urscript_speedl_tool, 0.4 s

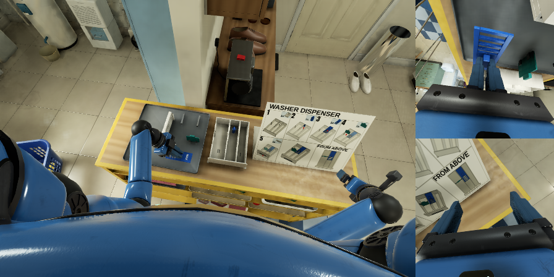R 542 716 185, 36 78 51, 81 2 -59, 94. L -132 838 344, 54 83 -12, 20 1 98, 11. Base. Head 9 63. Camera 907, 0 89 45, 100 0 0

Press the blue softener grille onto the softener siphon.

speedl(in_tool([0.000, 0.000, 0.000, 0.00, 0.00, 0.00]), a=5) # right
rq_move(0) # right
speedl(in_tool([-0.152, 0.108, 0.025, -0.47, 0.00, -0.84]), a=5) # left
rq_move(255) # left
set_base([0.000, 0.000, 0.000])
set_head([0.00, 0.00])
